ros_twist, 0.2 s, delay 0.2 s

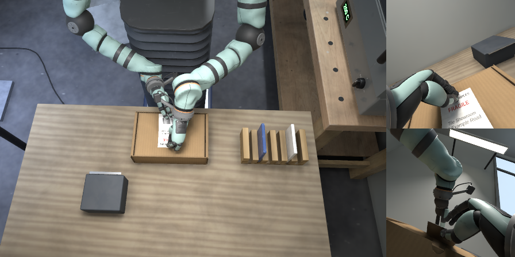R 411 23 109, 83 45 -33, 42 -10 90, 18, tips 11 22 104, 17 52 105, 3 53 105. L 504 29 87, 7 -34 -94, -98 -19 0, 0, tips 12 -35 104, 18 -42 106, 4 -39 102. Camera 822 108 977, -39 -1 -92, -4 100 1

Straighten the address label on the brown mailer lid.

right_twist: {linear: {x: -0.016, y: -0.015, z: -0.001}, angular: {x: 0.00, y: 0.00, z: 0.00}}
right_gripper: {position: 0.020}
right_thumb: {thumb_x: 0.005, thumb_y: 0.003, thumb_z: 0.002}
right_index: {index_x: 0.000, index_y: 0.000, index_z: 0.000}
right_middle: {middle_x: 0.000, middle_y: 0.000, middle_z: 0.000}
left_twist: {linear: {x: 0.000, y: 0.000, z: 0.000}, angular: {x: 0.00, y: 0.00, z: 0.00}}
left_gripper: {position: 0.000}
left_thumb: {thumb_x: 0.003, thumb_y: -0.018, thumb_z: -0.008}
left_index: {index_x: -0.003, index_y: 0.014, index_z: -0.006}
left_middle: {middle_x: 0.000, middle_y: 0.005, middle_z: -0.002}
